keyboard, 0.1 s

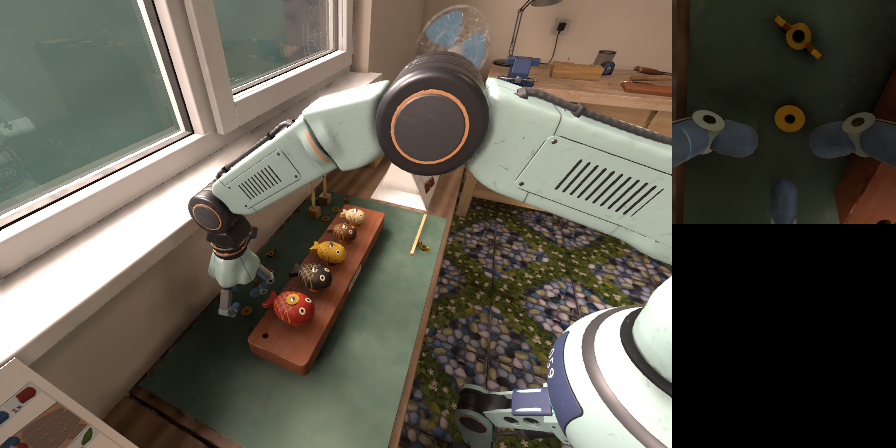R -206 534 411, -7 100 2, 76 7 -64, 36, tips 0 -26 133, 22 13 132, -22 13 133. Base. Camera 592, -1 63 78, 100 1 0

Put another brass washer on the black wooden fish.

> a1 f3 w1 l1
